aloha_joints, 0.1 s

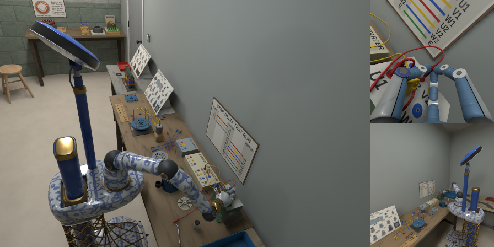R joints 49 65 6 73 93 70 -61, 677 -280 186, 87 47 -14, 49 -85 21, 4, tips 0 -11 145, 6 8 143, -5 8 143. Torso joints 586. Base. Camera -45 -969 1302, 37 72 -59, 92 -38 11
[0.848, 1.132, 0.105, 1.282, 1.622, 1.217, -1.058, 0.03, 0.000, -0.011, 0.145, 0.006, 0.008, 0.143, -0.005, 0.008, 0.143, 0.586, 0.000, 0.000, 0.000]

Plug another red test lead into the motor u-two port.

[0.834, 1.098, 0.073, 1.303, 1.586, 1.182, -1.028, 0.15, 0.000, 0.013, 0.130, -0.019, -0.011, 0.120, 0.018, -0.010, 0.121, 0.586, 0.000, 0.000, 0.000]
